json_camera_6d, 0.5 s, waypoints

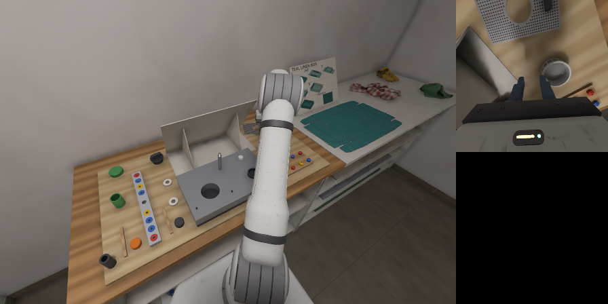R 187 -99 936, 0 72 69, 100 1 -2, 32. Base. Camera 660, 0 -73 -69
{"arm": {"position": [0.187, -0.099, 0.936], "rotation": [0.024, -0.694, 0.719, 1.000, 0.014, -0.020], "gripper": 0.032}, "base": [0.000, 0.000, 0.000]}

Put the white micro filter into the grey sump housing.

{"arm": {"position": [0.242, -0.090, 0.932], "rotation": [0.025, -0.694, 0.719, 1.000, 0.015, -0.021], "gripper": 0.032}, "base": [0.000, 0.000, 0.000]}
